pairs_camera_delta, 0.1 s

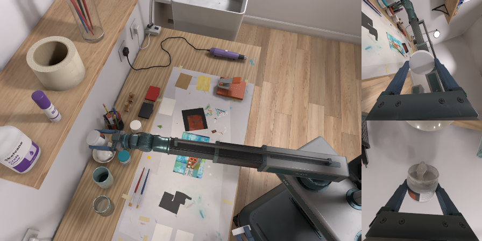R -380 83 1181, -98 -4 21, -14 86 -48, 66. L 221 402 963, -26 -85 46, 26 -52 -81, 65. Camera 1252, 1 -48 -88

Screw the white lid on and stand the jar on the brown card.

R: position x=+14 y=+17 z=+21 rotation rx=-0.8 ry=+5.6 rz=-3.1 grip=-10 | L: position x=+0 y=+0 z=+0 grip=-10
